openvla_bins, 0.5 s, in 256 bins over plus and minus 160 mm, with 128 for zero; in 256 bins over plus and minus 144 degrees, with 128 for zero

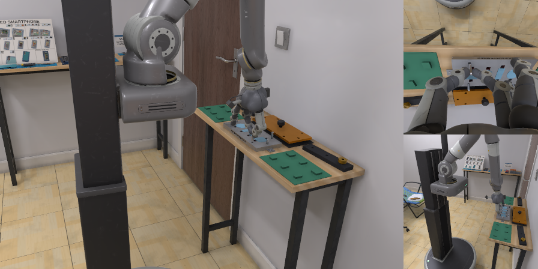R 186 -15 1318, 8 83 55, -42 -47 78, 2, tips 0 -13 176, 30 95 176, 0 12 178, -30 94 177. Base. Camera 1427, 3 -91 -40

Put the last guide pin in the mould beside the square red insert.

128 131 129 128 128 128 0 128 128 128 128 128 128 128 128 128 128 128 128 128 128 128
